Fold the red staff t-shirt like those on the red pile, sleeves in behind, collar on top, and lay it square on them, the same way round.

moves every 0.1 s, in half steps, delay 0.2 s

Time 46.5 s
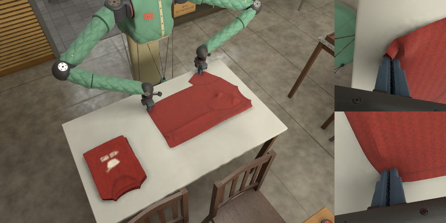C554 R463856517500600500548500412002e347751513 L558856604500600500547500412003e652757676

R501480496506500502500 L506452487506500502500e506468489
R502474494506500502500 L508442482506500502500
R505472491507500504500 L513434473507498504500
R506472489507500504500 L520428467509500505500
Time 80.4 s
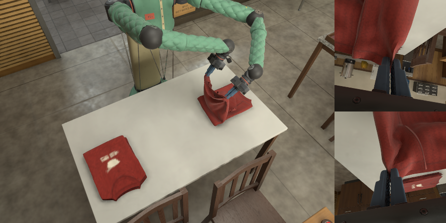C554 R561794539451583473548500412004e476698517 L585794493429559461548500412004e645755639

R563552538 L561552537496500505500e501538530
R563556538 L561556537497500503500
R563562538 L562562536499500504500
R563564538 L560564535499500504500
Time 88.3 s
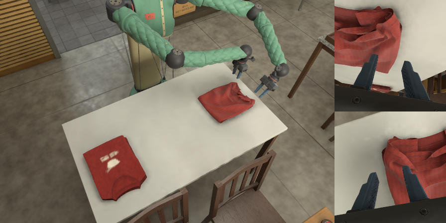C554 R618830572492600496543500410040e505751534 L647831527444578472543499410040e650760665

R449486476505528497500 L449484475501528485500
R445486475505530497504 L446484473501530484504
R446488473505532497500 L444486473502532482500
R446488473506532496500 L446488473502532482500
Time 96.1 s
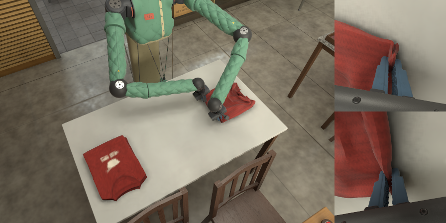C554 R562854537531594517418535455007e423779504 L584854495531594517418535455008e616755594

R508472507497500503500 L509472505497500503500e504488501
R508464509497500503500 L508464507497500503500e507488504
R509456510497500503500 L511456510497500503500
R513450511498500506500 L514450509498500506500
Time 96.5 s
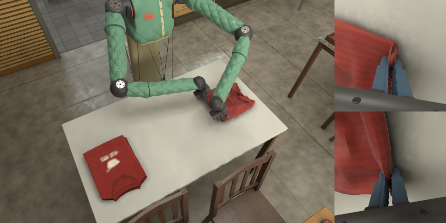C554 R563851537529594516417533455007e425777503 L585851496529594516417533455007e618753595

R515442511498500506500e537466496 L516442510498500506500
R517438512498500506500 L518438510496500505500
R517434512496498505500 L520432511496498505500
R518432515496498507500 L519430513498498506500
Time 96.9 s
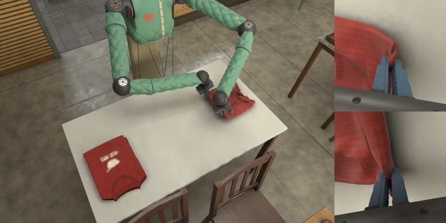C554 R566839539526596514416529455007e432768501 L589840498525596514416529455007e625746602

R520430511496500507500 L517430512498500506500e514476515
R517428512498500506500 L517430512496500505500e513474517
R515426511498500506500 L518428510496500505500e513478517
R516424510496500505500 L518424510496500507500e512476515
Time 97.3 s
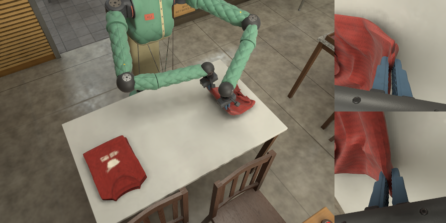C554 R571825542521597511415524454007e439759501 L594826500521597512415524454007e630739608

R515432513497500508500 L513430511497500508500
R516422510497500508500 L516422510496500505500
R513424511496500507500 L513424511496500505500
R513424511496500505500 L511422510498500506500
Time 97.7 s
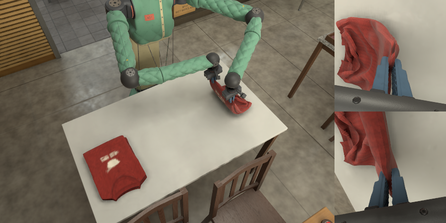C554 R574812543517598509414520453007e445752501 L597812502517598509414519453007e634734613

R512422508498500506500 L510420508498500506500e504478508
R508422507498500506500 L508422507496500505500e504478508
R506420506496500507500 L509420505496500505500e503474509
R506424508496500507500 L506422506496500507500e502480507
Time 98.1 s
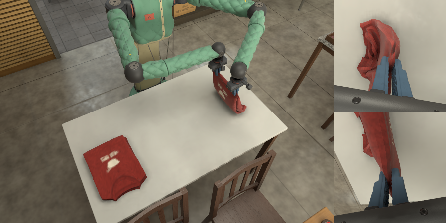C554 R578794545512599507413514453007e452739502 L601794504512599507413514453007e638726620

R506418506496500505500 L505420504497500508500e499482502
R503420503496500505500 L503420503498500506500e497482497
R497422501498500506500 L499420502496500505500e496480494
R495422503498500506500 L496422501496498505500e494482492
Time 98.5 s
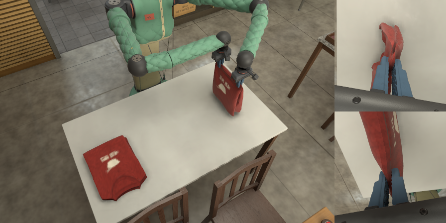C554 R580777546508600504412509453007e457728503 L603778505507600504412508453007e639720623

R495426503496500505500 L494428500496498505500e493484489
R494434500496500505500 L492434499498500506500e492486491
R492444499498500506500 L494442500499500504500
R492450499499500504500 L492450497499500504500
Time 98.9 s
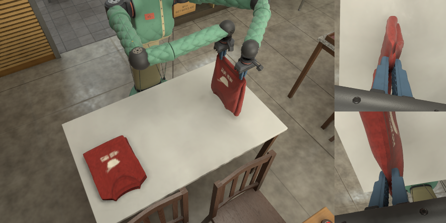C554 R580762547504600502412504453007e459718505 L603762505503600502412503452007e639714625

R492460497499500504500 L492460497
R492468497 L492468499497500501500
R494478500 L494478500
R493484502497500501500 L496484501
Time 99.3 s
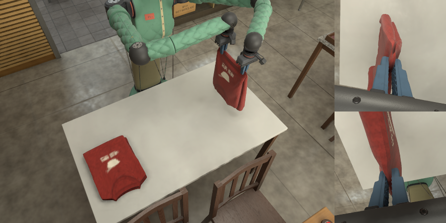C554 R579753546501600501412501453007e460714506 L602753504501600501412501452007e638712624

hold
hold
R497496501
hold
